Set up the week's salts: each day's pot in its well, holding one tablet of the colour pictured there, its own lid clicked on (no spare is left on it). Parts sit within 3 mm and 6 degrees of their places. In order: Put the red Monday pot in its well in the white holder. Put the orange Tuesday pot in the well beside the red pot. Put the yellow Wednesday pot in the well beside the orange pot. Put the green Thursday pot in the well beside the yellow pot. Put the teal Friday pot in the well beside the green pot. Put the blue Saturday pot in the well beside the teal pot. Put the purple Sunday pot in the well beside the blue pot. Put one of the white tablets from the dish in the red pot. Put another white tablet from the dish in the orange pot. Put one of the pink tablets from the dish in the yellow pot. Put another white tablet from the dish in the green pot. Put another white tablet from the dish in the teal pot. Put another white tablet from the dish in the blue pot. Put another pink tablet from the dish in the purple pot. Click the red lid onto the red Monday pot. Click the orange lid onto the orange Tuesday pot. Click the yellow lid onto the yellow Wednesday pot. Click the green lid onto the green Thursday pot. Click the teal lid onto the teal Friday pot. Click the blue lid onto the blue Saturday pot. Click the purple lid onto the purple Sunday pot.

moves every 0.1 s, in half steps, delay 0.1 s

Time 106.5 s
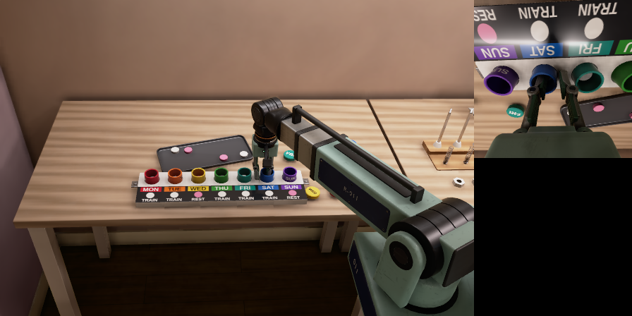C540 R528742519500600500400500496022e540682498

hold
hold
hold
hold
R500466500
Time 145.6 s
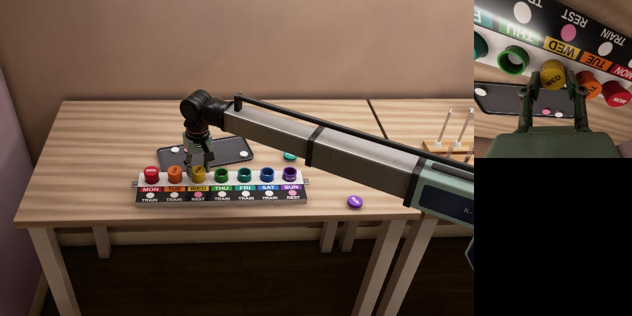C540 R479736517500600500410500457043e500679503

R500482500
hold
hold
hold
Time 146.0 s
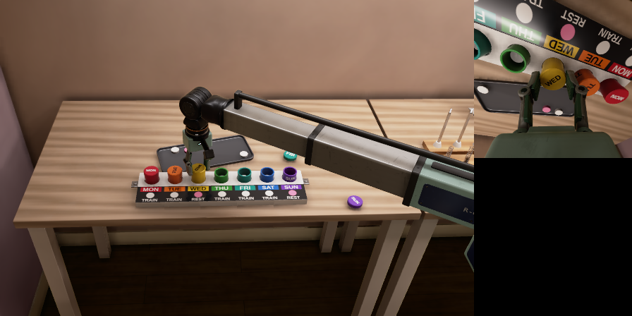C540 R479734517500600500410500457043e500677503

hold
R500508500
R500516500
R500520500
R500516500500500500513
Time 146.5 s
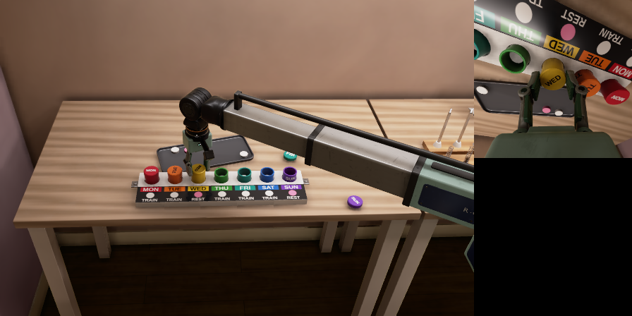C540 R479735517500600500410500457043e500677503

R500510500
hold
hold
hold
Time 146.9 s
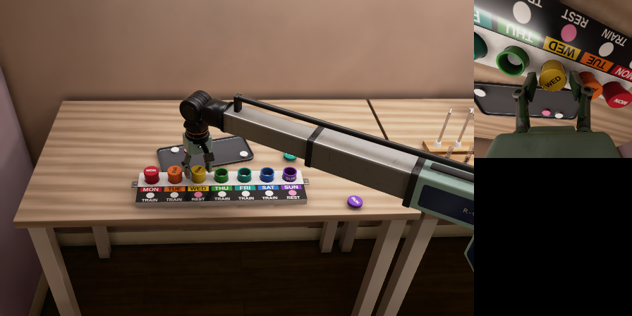C540 R479737517500600500410500457056e500679503

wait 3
R500478500
R504460501
R535450508500504500500
R572454516498508499507
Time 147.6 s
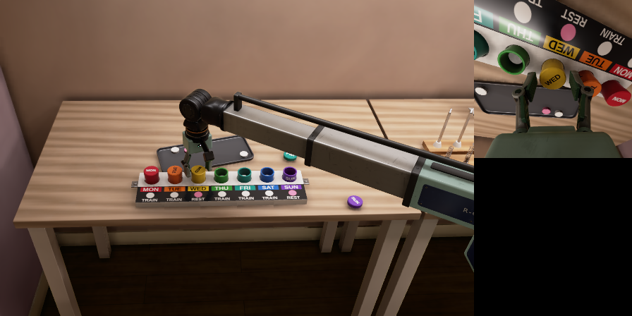C540 R479735517500600500410500457056e500677503

R610472524500512500500
R630488528500514500500
R642502530500516500500
R648508532500516500500
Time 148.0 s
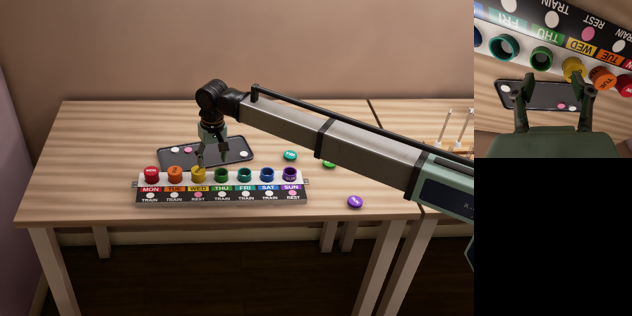C540 R492729520500600500408500462063e513672506

R649510534500516500500
R649510534500514500500
R649510534500514500500
R649510534500514500500
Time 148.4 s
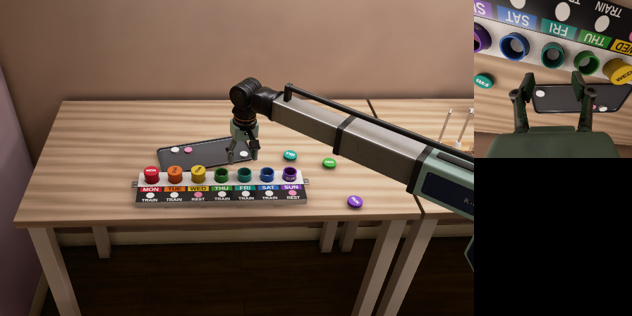C540 R515730525499600500405499470063e535673509

R649510534500514497500
R648510532500514497500
R649510534500516497500
R649510534500516500500
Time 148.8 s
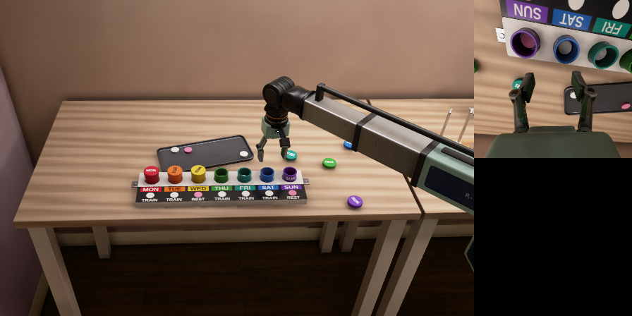C540 R538732530500600500403500477063e556674512

R649510534500516500500
R648512532500514500500
R646514531501514498500
R639516530501514498500
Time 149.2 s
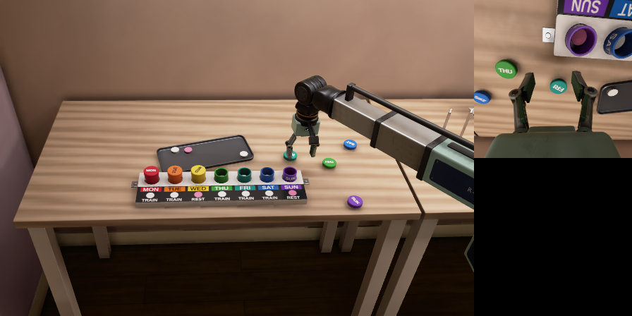C540 R561733535499600500401499485063e577676516

R617520525501514498500
R588524519500514500500
R552520512
R526514506
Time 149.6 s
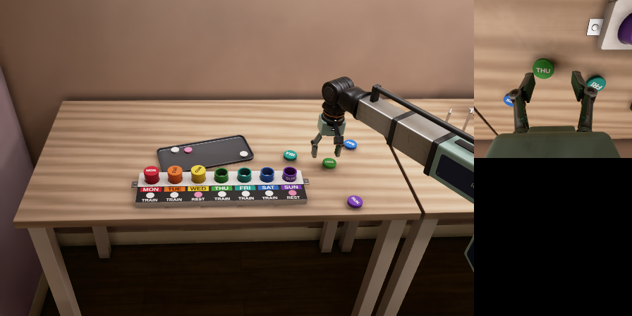C540 R580736540500600500400500493063e594678518

hold
hold
hold
hold
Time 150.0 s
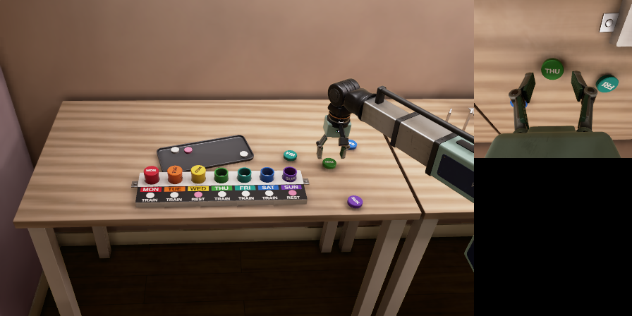C540 R583738540499600500400499495063e597680519

R500524500
R502546501
R502552501
R502542501
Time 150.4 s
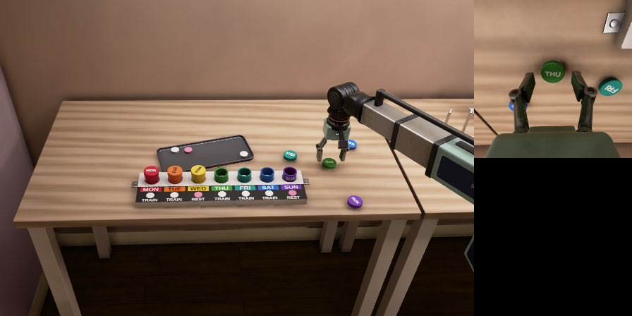C540 R584742540500600500400500495063e597682519

R500524500
hold
hold
R500500500500502500471
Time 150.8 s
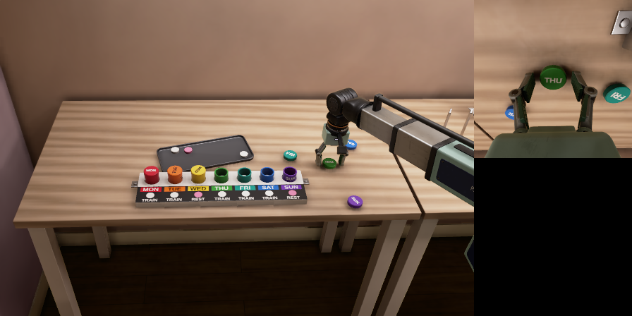C540 R584746540500600500400500495063e597686519

R500500500
hold
hold
hold
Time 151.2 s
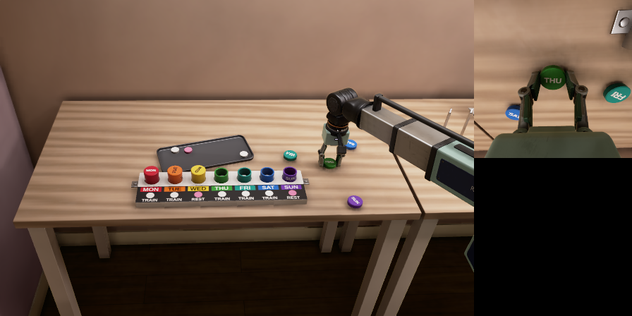C540 R584746540500600500400500496043e597686519

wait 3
R496482499
R487464497
R461444491
R432436482
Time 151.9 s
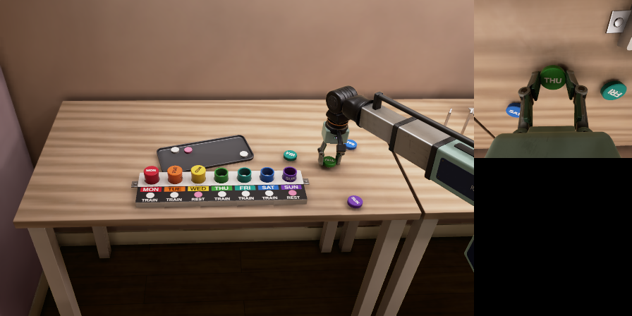C540 R583743540500600500400500496043e596685519

R401442475
R381452468
R370468465
R363476464
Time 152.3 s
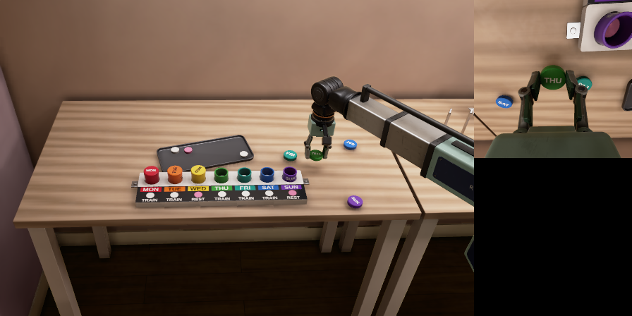C540 R568734537500600500400500496043e585677517

R362482463
R362484463
R362484463
R361484464
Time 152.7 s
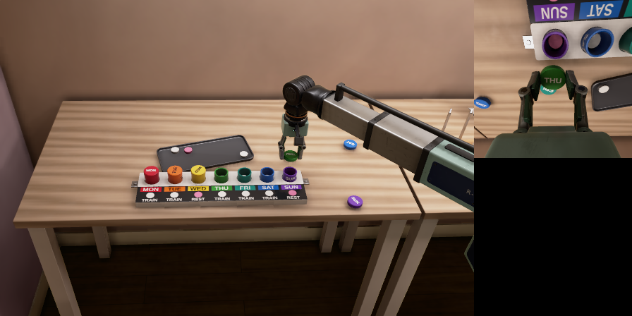C540 R547731531500600500400500496043e566674513

R359484463
R359484463
R360484461500498500500
R362484463
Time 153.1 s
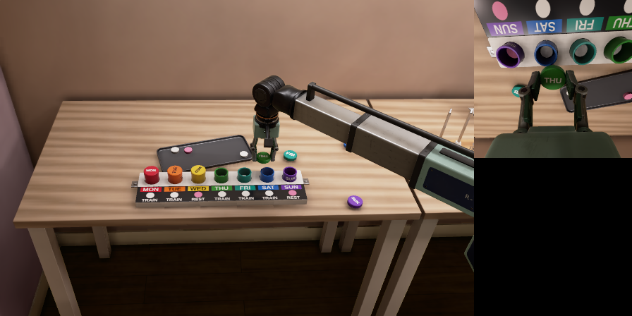C540 R525729525500600500400500496043e547672509

R365488465
R372492466
R393502473
R419510479
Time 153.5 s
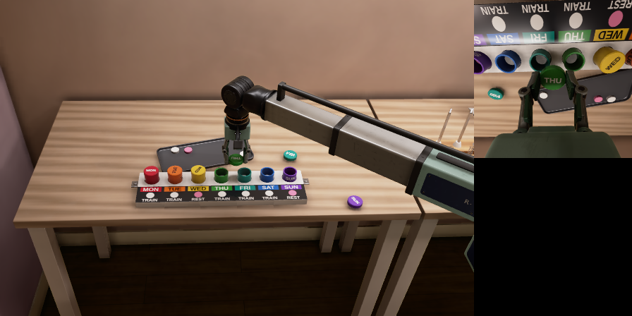C540 R505727520500600500400500495043e527670505

R449512486
hold
hold
hold
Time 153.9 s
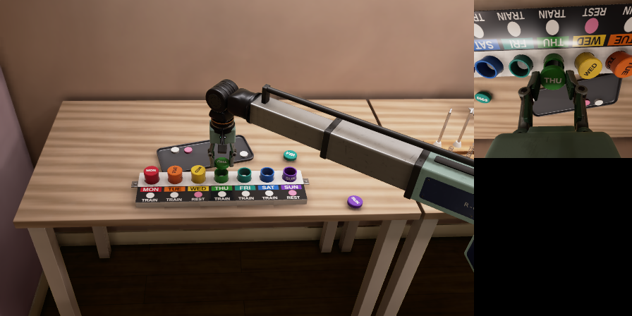C540 R497729518500600500400500495043e517671504

hold
R500518500
R500536500
R500546500
R500544500
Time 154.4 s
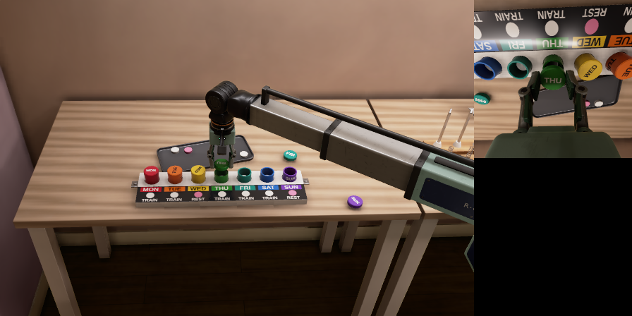C540 R496731518500600500400500495043e517673503

R500542500
R500540500
R500534500
hold
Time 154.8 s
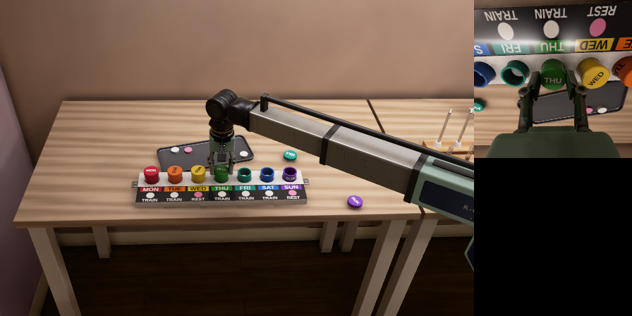C540 R496736518500600500400500495043e517678503

R500518500
R500500500
R500490500
R500484500
